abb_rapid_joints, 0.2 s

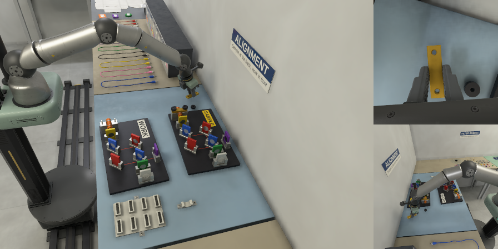R joints 8 63 9 61 1 37 -28, 788 -8 48, 33 13 -93, 37 -93 0, 19. Torso joints 576. Base. Camera 394 -1095 869, 24 70 -67, 96 -27 7
MoveAbsJ [7.9,63.2,9.4,61.1,1.5,37.3,-27.8], vmax, fine, tool0;
g_MoveTo 19.3;
Set_torso [576.0];
Set_base [0.0,0.0,0.0];

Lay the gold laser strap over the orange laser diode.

MoveAbsJ [4.4,55.8,2.5,73.6,3.7,30.2,-13.5], vmax, fine, tool0;
g_MoveTo 0.0;
